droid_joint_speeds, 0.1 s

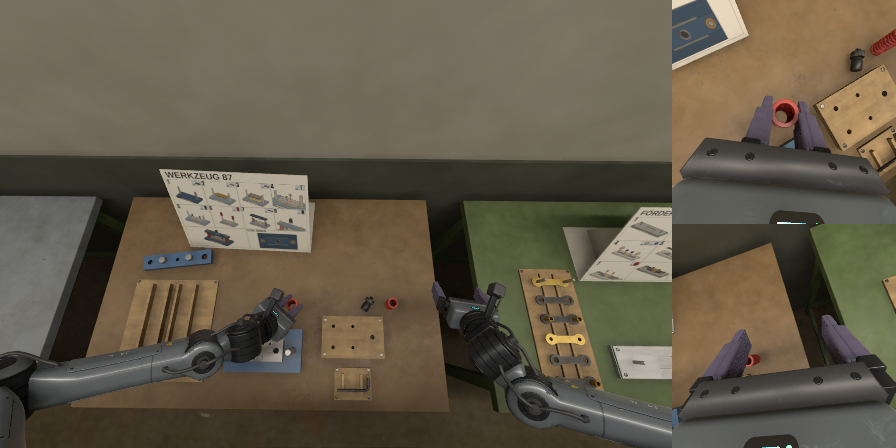R joints 9 73 -82 135 46 -58 -125, 311 -302 236, 62 -10 -78, -15 -99 0, 94. L joints 24 54 -93 118 8 -42 -131, 290 122 133, 43 -36 -83, -64 -76 -1, 30. Torso joints 724. Base. Head 0 69. Camera 216 0 951, 36 0 -93, 0 -100 0

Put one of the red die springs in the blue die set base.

[-0.01, 0.00, -0.01, 0.00, 0.01, 0.00, -0.01, 0.00, 0.04, 0.58, -0.22, 0.51, -0.22, 0.72, -0.79, 1.00, 0.000, 0.000, 0.000, 0.00, 0.00, 0.00]
